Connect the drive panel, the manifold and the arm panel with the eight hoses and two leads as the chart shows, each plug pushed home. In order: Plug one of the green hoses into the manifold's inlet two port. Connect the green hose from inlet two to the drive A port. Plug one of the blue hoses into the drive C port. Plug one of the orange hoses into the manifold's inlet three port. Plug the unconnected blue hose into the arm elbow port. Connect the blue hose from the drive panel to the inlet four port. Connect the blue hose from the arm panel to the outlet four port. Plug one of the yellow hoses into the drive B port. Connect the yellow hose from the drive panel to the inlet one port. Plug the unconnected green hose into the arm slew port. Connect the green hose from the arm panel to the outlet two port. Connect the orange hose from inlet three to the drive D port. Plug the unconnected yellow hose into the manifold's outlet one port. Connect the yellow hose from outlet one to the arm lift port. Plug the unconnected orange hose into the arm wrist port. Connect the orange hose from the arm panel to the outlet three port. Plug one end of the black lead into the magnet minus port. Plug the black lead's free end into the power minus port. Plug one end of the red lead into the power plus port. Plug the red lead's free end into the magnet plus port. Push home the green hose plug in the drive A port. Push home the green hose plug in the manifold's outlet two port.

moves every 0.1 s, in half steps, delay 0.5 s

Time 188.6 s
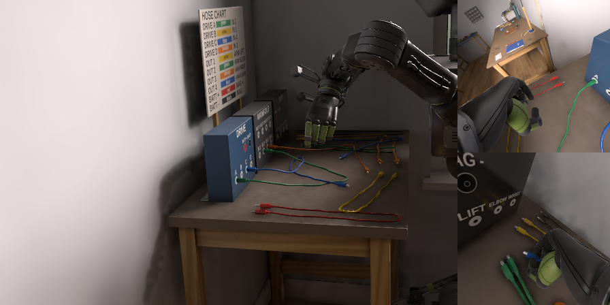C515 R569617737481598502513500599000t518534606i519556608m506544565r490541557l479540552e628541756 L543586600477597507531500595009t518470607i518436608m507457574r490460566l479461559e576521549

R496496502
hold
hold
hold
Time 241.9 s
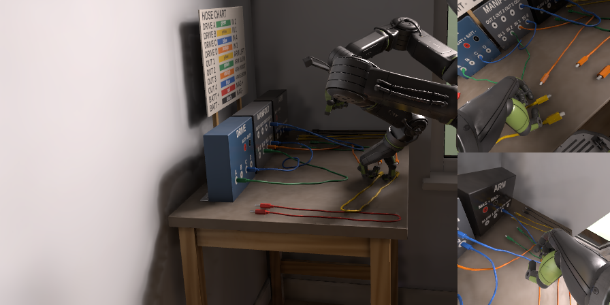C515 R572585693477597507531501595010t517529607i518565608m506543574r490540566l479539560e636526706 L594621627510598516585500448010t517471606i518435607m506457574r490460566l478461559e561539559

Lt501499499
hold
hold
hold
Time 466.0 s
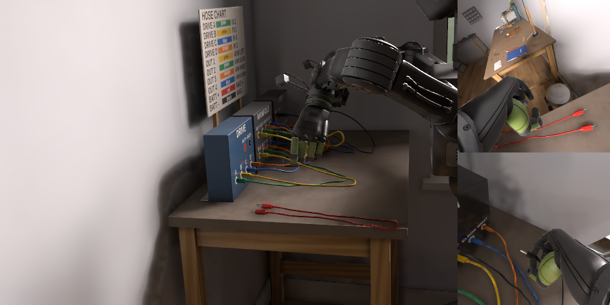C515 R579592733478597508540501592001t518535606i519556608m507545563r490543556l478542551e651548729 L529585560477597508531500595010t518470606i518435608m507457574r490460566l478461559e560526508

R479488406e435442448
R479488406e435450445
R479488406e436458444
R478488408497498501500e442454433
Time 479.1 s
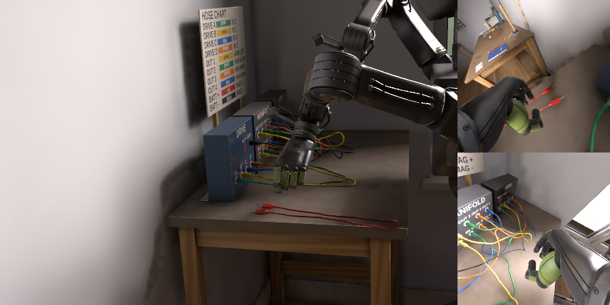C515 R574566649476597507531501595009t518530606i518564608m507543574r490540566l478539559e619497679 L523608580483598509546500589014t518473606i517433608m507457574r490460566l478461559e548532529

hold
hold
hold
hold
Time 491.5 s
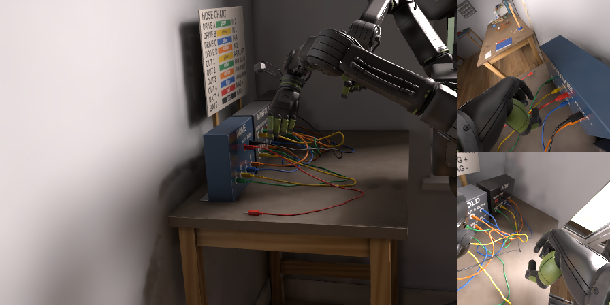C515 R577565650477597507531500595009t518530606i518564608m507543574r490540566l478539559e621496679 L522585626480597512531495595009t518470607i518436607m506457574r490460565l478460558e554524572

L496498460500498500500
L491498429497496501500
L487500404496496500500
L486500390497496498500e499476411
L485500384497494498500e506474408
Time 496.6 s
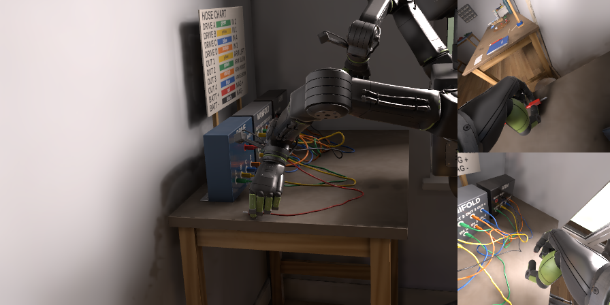C515 R577565650477597508531500595009t518530606i518564608m507543574r490540566l478539559e621496679 L505621573482598506530500595000t518465605i519444607m506456569r490460562l479461555e544541531

R441500544 L505456503
R431500550e479520516 L509436508500504500500m500499498r500499499l500499499
R427500552e477520512 L514422511500506500500
R429498553e475522511 L520412514500508500500
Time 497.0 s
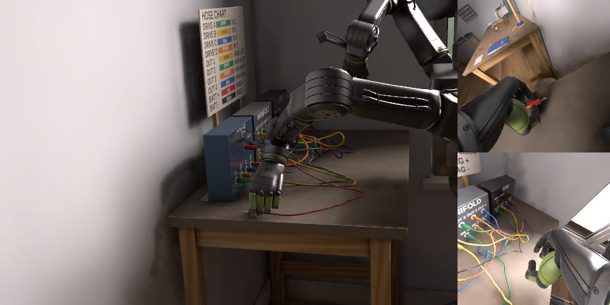C515 R575565651477597508531500595009t518530606i518564608m507543574r490540566l478539559e621496679 L505620573482598506530500595000t517465605i519444607m506456566r490459559l479460553e544541531

R437500548e474520508 L524412519500510500500r499499499l500499499
R451500536 L532424528500516500500
R468498523 L545440538500522500500
R486498512 L561462550500528500500
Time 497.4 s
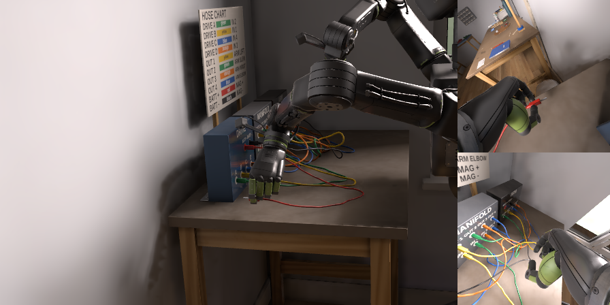C515 R561565660478597507531500595009t518530606i518564608m507543574r490540566l478539559e617500683 L506610574482598506533500594000t517465605i519444607m506456563r490459557l479460552e546536530

L575482563500534500500
L581492571500540500500
R503498499 L585496573500542500500
L585498573500540500500e505480550
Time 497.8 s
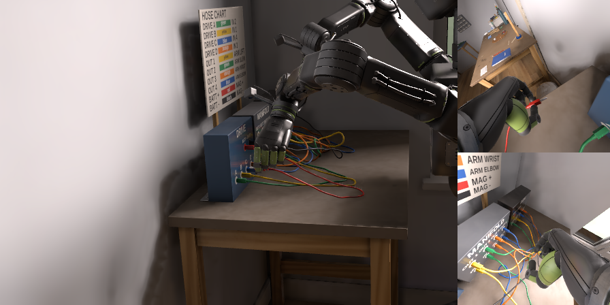C515 R549565669478597507531500595009t518530606i518564608m507543574r490540566l478539559e611504685 L512593579483598508542500591000t517465605i519444607m506455563r490458556l478458551e550527528

L586500571500540500500e507480555
L586498571501542498500e507484555
L585498573501542498500
L585498573501542498500
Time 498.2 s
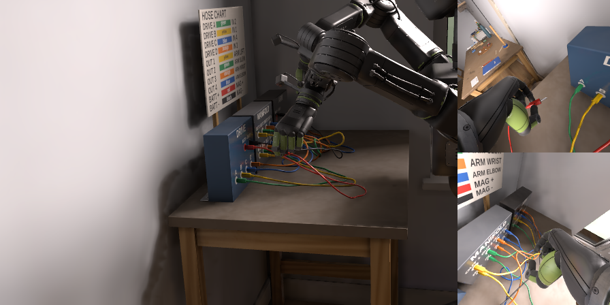C515 R547565670477597507531500595009t518530606i518564608m507543574r490540566l478539559e611505685 L528589593485598512565500576000t517465605i519444607m506455563r490458556l478458551e552522533

L585498573501542498500
L585498573501540498500
L584498570500540500500
L580502568500540500500
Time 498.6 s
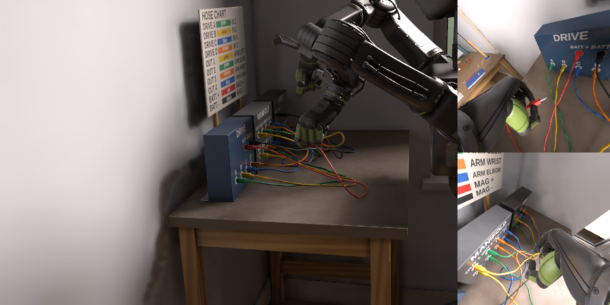C515 R547565670477597507531500595009t518530606i518564608m507543574r490540566l478539559e611505685 L546589610490598516585500553000t517465605i519444607m506455563r490458556l478458551e553518545

L575508563501536498500e522500562
L558524551503530499500e511516555
L541540536503522499500e489548549
L527556521501514498500e474576545
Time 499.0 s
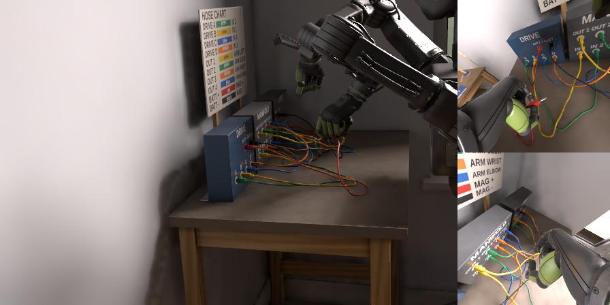C515 R547565670477597507531500595009t518530606i518564608m507543574r490540566l478539559e611505685 L564589626495598518597500524000t517465605i519444607m506455563r490458556l478458551e555517560

L518564513500508500500e471590541
L517568510502508501500e474594536
L516566509502506501500e478592529
L514560508500506500500e483584520
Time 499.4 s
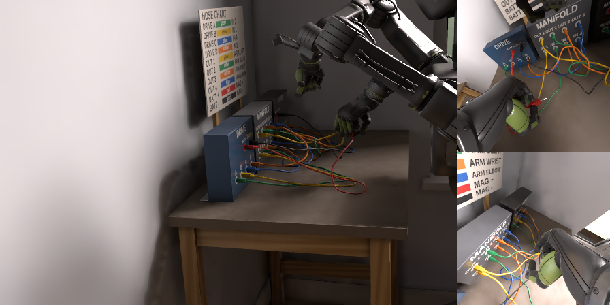C515 R548565670477597507531500595009t518530606i518564608m507543574r490540566l478539559e611505685 L579593639500598518600501499000t517465605i519444607m506455563r490458556l478458551e559518574

L510552506e489574514
L506542501502502501500e490564506
L503530499e494558503
L501520498e496548500
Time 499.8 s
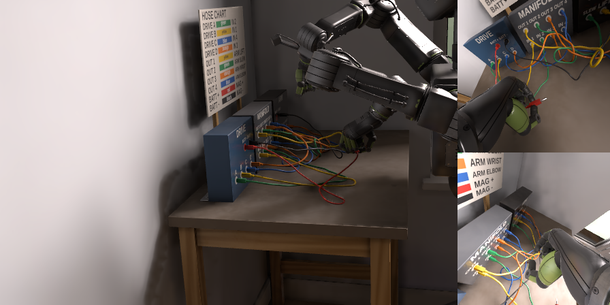C515 R547565670477597507531500595009t518530606i518564608m507543574r490540566l478539559e611505685 L583608643501598518600500492000t517465605i519444607m506455563r490458556l478458551e554536583

L501512498e497530498
Le498516499
Re499498497
Lt502487494i503514491r500499500
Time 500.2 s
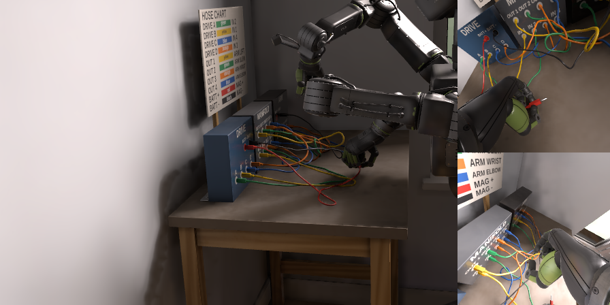C515 R548565670477597507531500595009t518530606i518564608m507543574r490540566l478539559e611505685 L585618644502598519599500489000t517465605i519444607m506455563r490458556l478458551e551552587

hold
hold
hold
R500498496 L499500497
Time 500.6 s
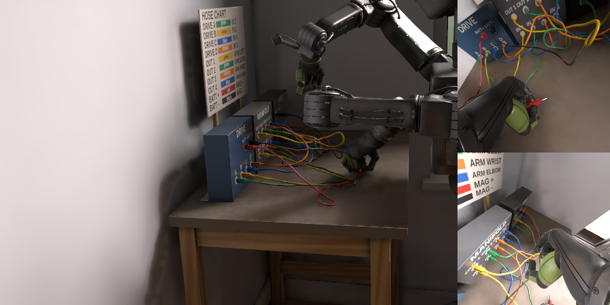C515 R548565670477597507531500595009t518530606i518564608m507543574r490540566l478539559e611505685 L585621644502598519599500490000t517465605i519444607m506455563r490458556l478458551e551560587

R500498493
hold
L502498497
hold
hold
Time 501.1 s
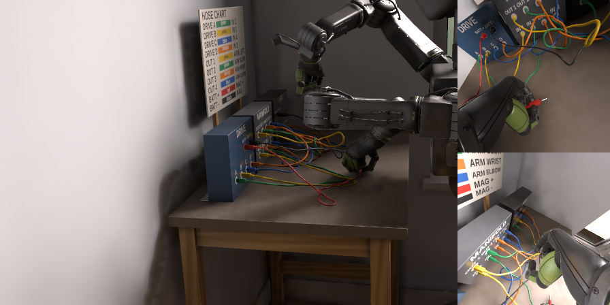C515 R548565670477597507531500595009t518530606i518564608m507543574r490540566l478539559e611505685 L585621644502598519599500490000t517465606i519444607m506455563r490457556l478458550e551560587

L501498498498500499500t501493496i501508495
L501498498496500500500t500499500i500501500e499512502
L501496498500500500500t500502500i500498500e498516496
Lt500504500i500496500e495520492
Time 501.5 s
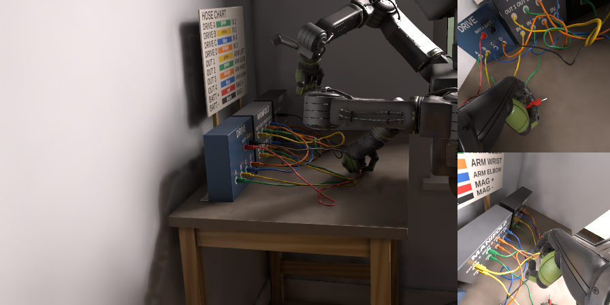C515 R547565670477597507531500595009t518530606i518564608m507543574r490540566l478539559e610505684 L585621644502598519599500490000t517465606i519444607m506455563r490457556l478458550e550560587

L501496498t499508499i499491499m500501502r500501502l500501501
R501498498 L501492498502500501500t500508500i499490500m500501506r500503503l500501503
L501484498t500504500i499494500m500501508r501503505l501502506
L501474498t501500501m500501507r500501506l500500504
L501468498m500500505r500500505l500500502
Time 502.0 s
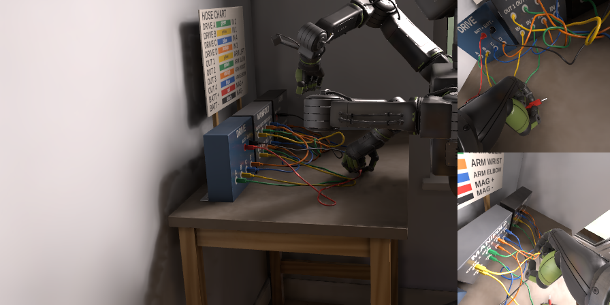C515 R547565670477597507531500595009t518530606i518564608m507543574r490540566l478539559e610505684 L585621644502598517599500490003t517466606i518442608m506455563r490457556l478458550e550562586

L501468498m500500503r500501503l500500502e501470498
Re501506498 L501478498m500499502r500500502e500474500
Lr500500502
Lm500500501l500500502
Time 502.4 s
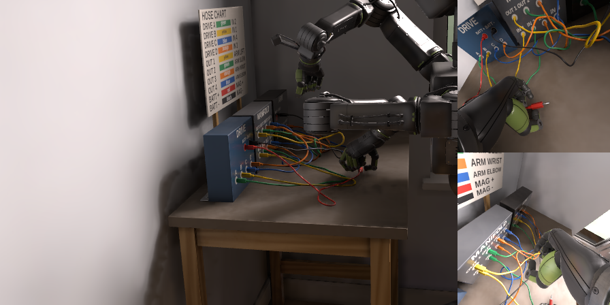C515 R547565670477597507531500595009t518530606i518564608m507543574r490540566l478539559e610504684 L584619644502598518599500490015t517474606i517432608m506457568r490460559l478460553e550563586

hold
Ll501500501
R505498496500502500500t500497500i500503500 L501496494500498500500
R510502492500510500500 L500492484500492500500l501501501
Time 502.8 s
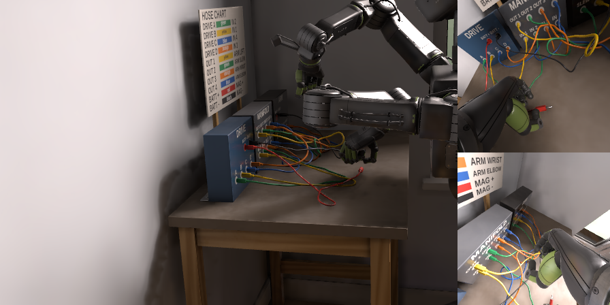C515 R547566670477597507531500595009t518530606i518564608m507543574r490540566l478539559e611506684 L585614644502598518599500490014t518473607i517433607m506457573r490460564l478460557e550558586

R515508483500520500500 L496484472502482501500e497490494
R525516473500532500500 L492470451502466501500e500458493
R535520465501544498500 L490456434500454500500e503422488
R540522461501552498500 L489440424502448501500e508400479
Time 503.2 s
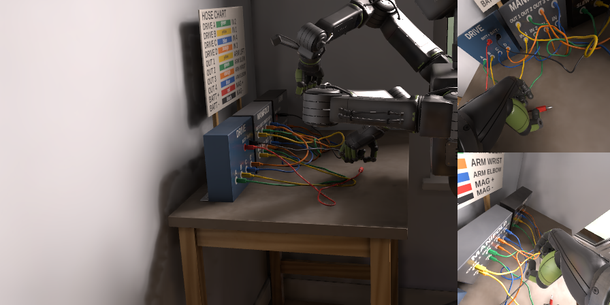C515 R547565670477597507531500595009t518530606i518564608m507543574r490540566l478539559e610505684 L584613644502598518599500490014t518473607i517433607m506457574r490460566l478460559e550558586

R541528459498554499500 L488434418502446501500e516388465
R541528459498554499500t499500500 L488428418500444500500e524378451
R540528461498554499500 L488426421500444500500e535378441
R540526461498554499500 L488426421500444500500e543380428
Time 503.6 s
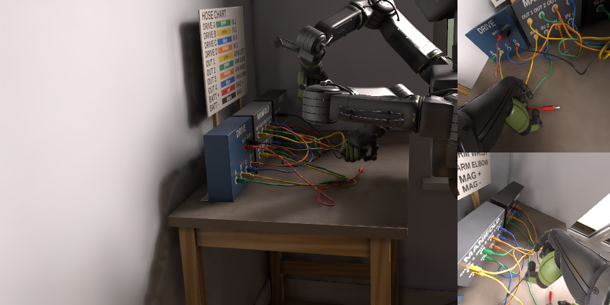C515 R551568667479597510544501590013t518527606i518567608m507544574r490540566l478539559e608506681 L584610638499598519600500504014t518473607i517433607m506457574r490460566l479461560e550554585

R541528459498556499500 L488426418500442500500e554386416
R540528461498556499500 L489426419500442500500e566396409
R541528462498554499500e486522520 L487426423499444502500e568414408
R541528462496554500500e486534540 L488428426499448502500e551444414
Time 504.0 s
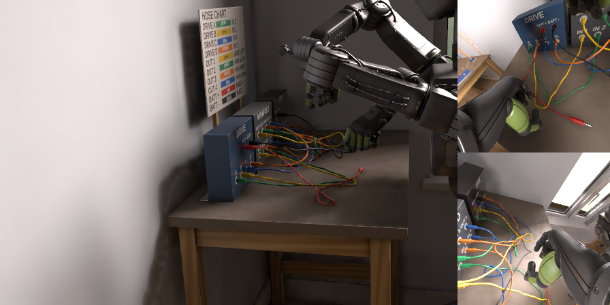C515 R559574659485597517576500565013t518527606i518567608m507544574r490540566l478539559e603506675 L580597621491598519591500542014t518473607i517433607m506457574r490460566l479461560e553531578

R539530465496554500500e486538547 L490436434500452500500e531472423
R535536468498548499500e486544547 L492452451500462500500
R531544472498542499500e487546546 L495468469499476502500
R528554477497536501500e490538533 L497484485499488502500
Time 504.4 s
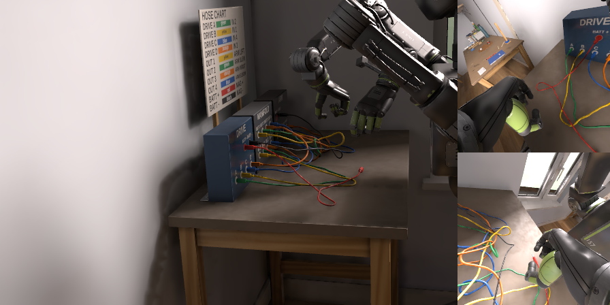C515 R568580650494598521596500529013t517527606i518567608m507544574r490540566l478539559e601508672 L577581604483597515565500576014t518473607i517433607m506457574r490460566l479461560e564506560

R523562481497530501500e491530520
R519564483499526502500e489526510
R517558487499522502500e490522508
R513542489497516501500
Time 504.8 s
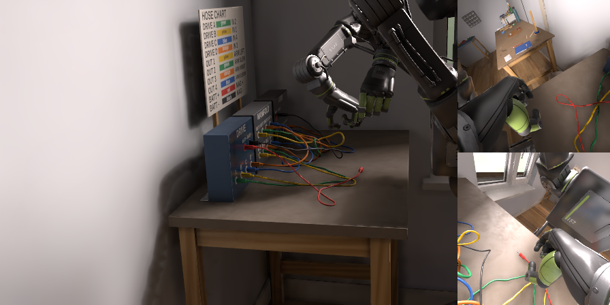C515 R577587643502598521600500490013t517527606i518567608m507544574r490540566l478539559e597516681 L575568589478597509536499593014t518473607i517433607m506457574r490460566l479461560e572498544

R510526492498510499500
R505512496
R503502499
hold
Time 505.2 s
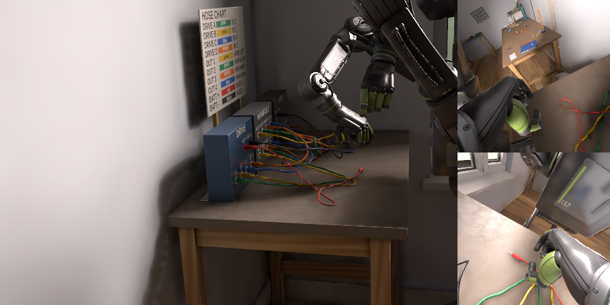C515 R582601638506598519594500467013t517527606i518567608m507544574r490540566l478539559e595523685 L575566587477597508531500595014t518473607i517433607m506457574r490460566l479461560e573498542

hold
hold
hold
hold
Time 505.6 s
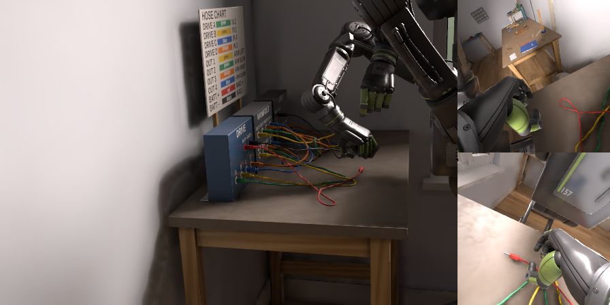C515 R584608636508598518591499459013t517527606i518567608m507544574r490540566l478539559e593526686 L575566587477597508531500595014t518473607i517433607m506457574r490460566l479461560e573497542

R502498501 L502498501
R501500503
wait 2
R502500501
R507508509
R511518521499496502500
R517532531499494502500
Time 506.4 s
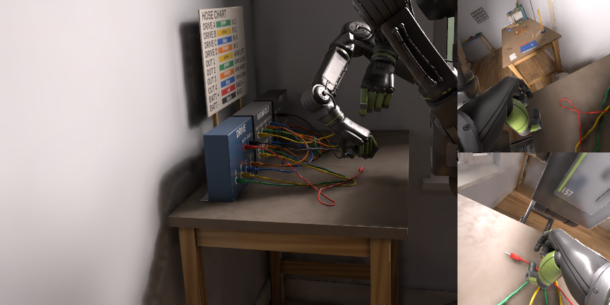C515 R584608637508598517591500459013t517527606i518567608m507544574r490540566l478539559e593526686 L575566588477597508531500595014t518473607i517433607m506457574r490460566l479461560e573497542

R517540533500492500500
R514538524
R507530511
R502522504
R501514498
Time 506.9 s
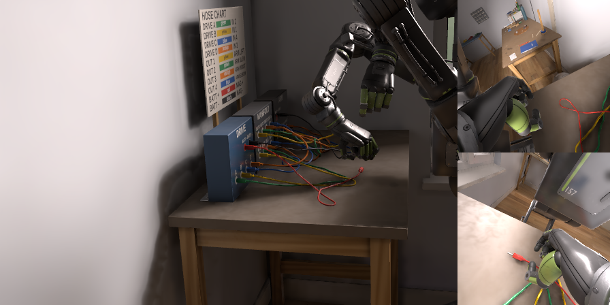C515 R584610639508598517592500460013t517527606i518567608m507544574r490540566l478539559e594527688 L575566588477597508531500595014t518473607i517433607m506457574r490460566l479461560e573497542

R501506498
hold
hold
Rt500505500i500495500
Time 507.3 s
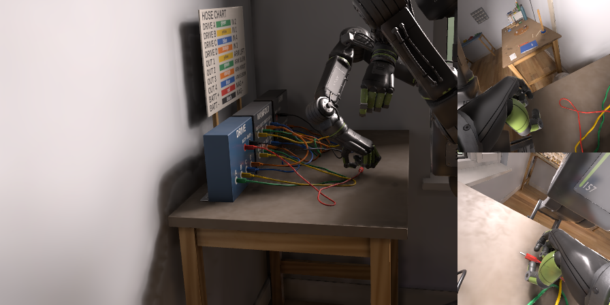C515 R587618644507598518593500463013t517527606i518567608m507544574r490540566l478539559e593531691 L575566588477597508531500595014t518473607i517433607m506457574r490460566l479461560e573497542

hold
Ri500495500
Ri501495500
Ri501495500
Rt501501500i501495500
